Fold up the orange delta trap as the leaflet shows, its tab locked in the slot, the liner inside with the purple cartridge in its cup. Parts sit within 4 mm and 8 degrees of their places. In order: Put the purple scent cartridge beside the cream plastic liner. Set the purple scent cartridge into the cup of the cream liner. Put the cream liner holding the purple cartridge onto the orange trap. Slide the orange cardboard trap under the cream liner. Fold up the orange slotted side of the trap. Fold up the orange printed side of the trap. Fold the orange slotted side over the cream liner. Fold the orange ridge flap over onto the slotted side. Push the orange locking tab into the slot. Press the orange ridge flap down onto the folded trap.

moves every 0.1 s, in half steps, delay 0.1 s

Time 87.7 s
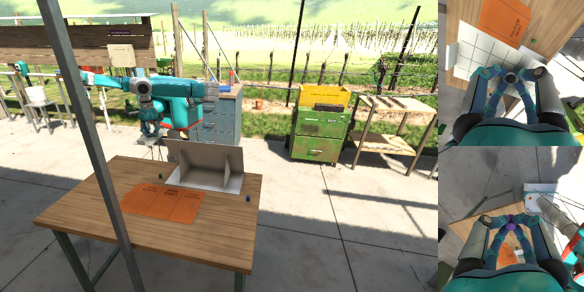C528 R295606566500600501598500521013t500487623i512500623m500513623r486500623e275574632 L421606476500600500416500553021t500517622i517500622m500482621r483500622e489565502

Ri485496492r515496492 L502494506i489503495r511503495
Ri485496492r515496492 Li489503495r511503495
Ri485496492r515496492 Li489503495r511503495
Ri485496492r515496492 Li489503495r511503495
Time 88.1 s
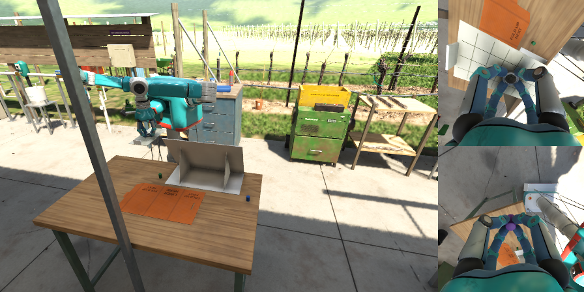C528 R294605568500600500598500519013t500487623i512500623m500513623r486500623e275574635 L418606476500600500417500555021t500517622i517500622m500482621r483500622e486565500

Ri485496492r515496492 Li489503495r511503495
Ri485496492r515496492 Li489503495r511503495
Ri485496492r515496492 Li489503495r511503495
Ri485496492r515496492 Li489503495r511503495
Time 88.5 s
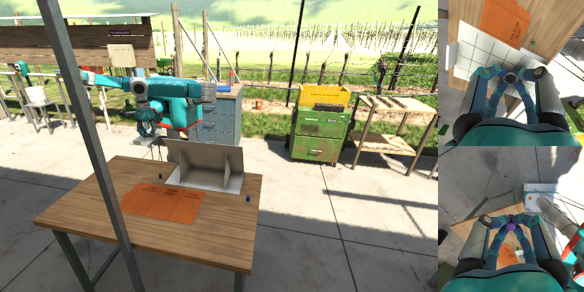C528 R294606568500600500598500519013t500487623i512500623m500513623r486500623e275574635 L418606476500600500417500555021t500517622i517500622m500482621r483500622e486565500

Ri485496492r515496492 Li489503495r511503495 B500500500
Ri485496492r515496492 Li489503495r511503495e500488504
Ri485496492r515496492 Li489503495r511503495e500472511
R503496503i485496492r515496492 L504494505i489503495r511503495e502464514
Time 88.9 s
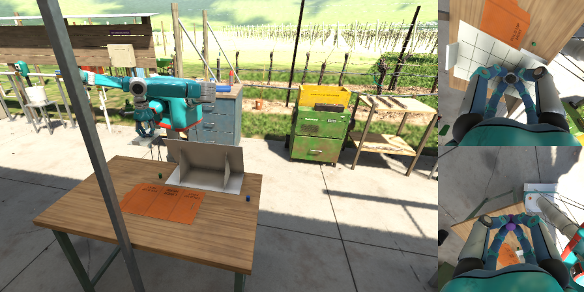C528 R293606568500600501598500519013t500487623i512500623m500513623r486500623e275574635 L417606475500600500417500556021t500517622i517500622m500482621r483500622e485564499

Ri485496492r515496492 Li489503495r511503495e502464514
R502498499i485496492r515496492 L504498500i489503495r511503495e500464515
R498500496i485496492r515496492 Li489503495r511503495e498464516
Ri485496492r515496492 Li489503495r511503495e496466515
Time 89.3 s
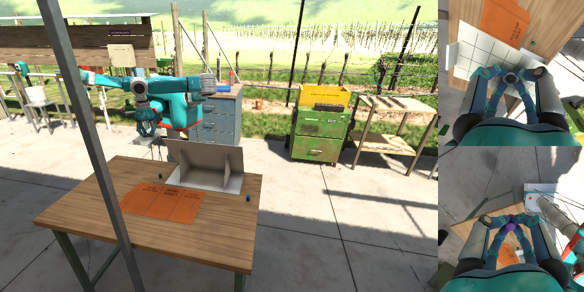C528 R294605568500600500598500519013t500487623i512500623m500513623r486500623e275574635 L418606476500600500417500556021t500517622i517500622m500482621r483500622e485556503

Ri485496492r515496492 Li489503495r511503495e492466517
R502496506i485496492r515496492 L500496504i489503495r511503495e487466516
Ri485496492r515496492 L496496502i489503495r511503495e486466517
R499498503i485496492r515496492 L496498500i489503495m500512495r511503495e486466517
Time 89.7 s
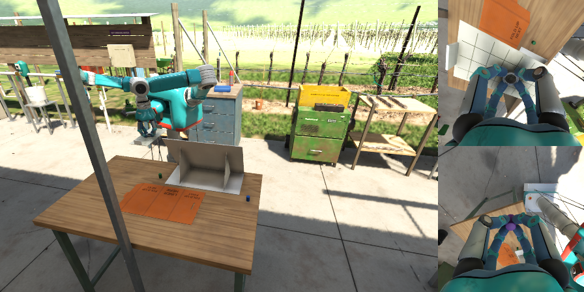C528 R294606568500600500598500519013t500487623i512500623m500513623r486500623e275575635 L419606476500600500417500555021t500517622i517500622m500482621r483500622e484549507

Ri485496492r515496492 Li488503495r511503495e488474514
Ri485496492r515496492 Li488503495r511503495
Ri485496492r515496492 Li488503495r511503495
Ri485496492r515496492 Li488503494m500513494r511503495
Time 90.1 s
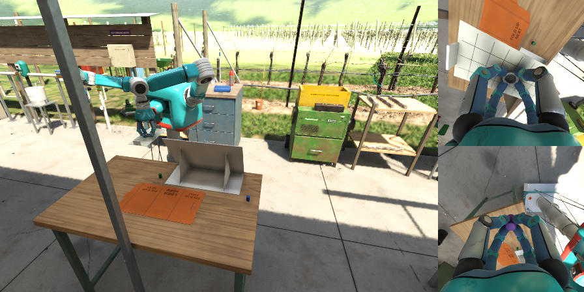C528 R294606568500600500598500519013t500487623i512500623m500513623r486500623e275574635 L418606476500600500417500555022t500517622i517500622m500482622r483500622e482543510

Ri485496492r515496492 Li488503494r511503495
Ri485496492r515496492 L503496501i488503494r511503495
Ri485496492r515496492 L512502488i489503494r511503495
Ri485496492r515496492 L526514465i489503494r511503495
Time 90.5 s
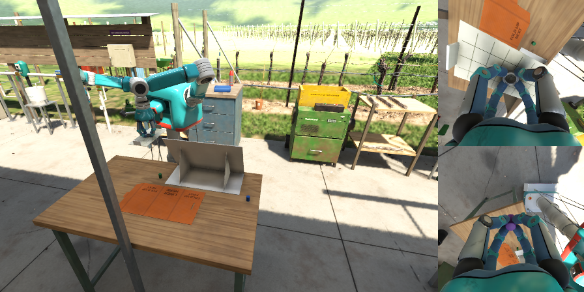C528 R294606568500600500598500519013t500487623i512500623m500513623r486500623e275574635 L418606476500600500417500555022t500517622i517500622m500482622r483500622e482544509

Ri485496492r515496492 L539530444i489503495r511503495
Ri485496492r515496492 L547542432i489503495r511503495
Ri485496492r515496492 L547558436i489503495r511503495
Ri485496492r515496492 L540576446500498500500i488503495r511503495e498534481
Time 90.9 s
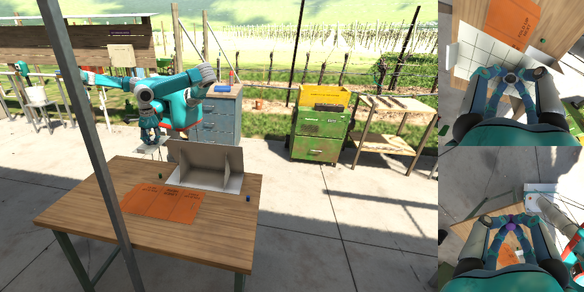C528 R294606568500600500598500519013t500487623i512500623m500513623r486500623e275574635 L425612465500600500417500555021t500517622i517500622m500482622r483500622e484549507

Ri485496492r515496492 L526590465i488503495r511503495
Ri485496492r515496492 L514596483i488503495r511503495
Ri485496492r515496492 L506600493i488503494r511503495
Ri485496492r515496492 L502602499i488503494r511503495
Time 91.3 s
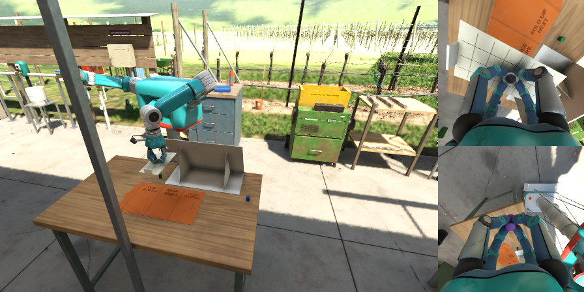C528 R294606568500600500598500519013t500487623i512500623m500513623r486500623e275575635 L431632456500600500416500554021t500517622i517500622m500482622r483500622e483557502

Ri485496492r515496492 L501602502i488503494r511503495e481540480
Ri485496492r515496492 L501602502i489503494r511503495e477540482
Ri485496492r514496492 L501602502i489503495r511503495
Ri485496492r514496492 L501600502i489503495r511503495
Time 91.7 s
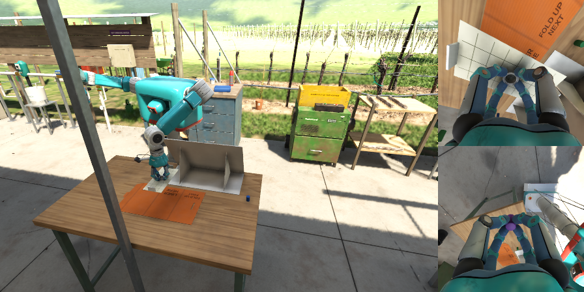C528 R294606568500600500598500519013t500487623i512500623m500513623r486500623e275574635 L432655456500600500416500554021t500517622i517500622m500482622r483500622e479566498

Ri485496492r514496492 L501584502i489503495r511503495
Ri485496492r515496492 L501560502i488503495r511503495
Ri485496492r515496493 L502534504i488503495r511503495
Ri485496492m501485492r515496493 Li488503495r511503495
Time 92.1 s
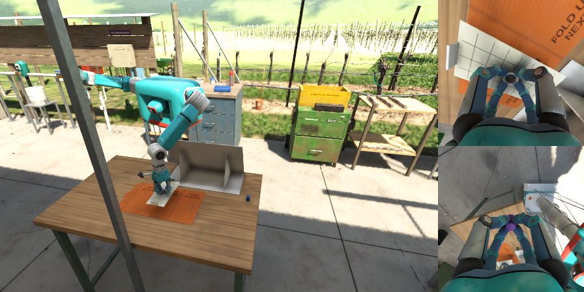C528 R294606568500600500598500519013t500487623i512500623m500513623r486500623e275574635 L432674456500600501416500554021t500517622i517500622m500482622r483500622e475576495

Ri485496492m501485492r515496492 Li488503494r511503495
Rt500512493i485496492r515496492 Li488503494r511503495
Ri485496492m501485492r515496492 Li488503494r511503495
Ri485496492m501485492r515496492 Li488503494r511503495
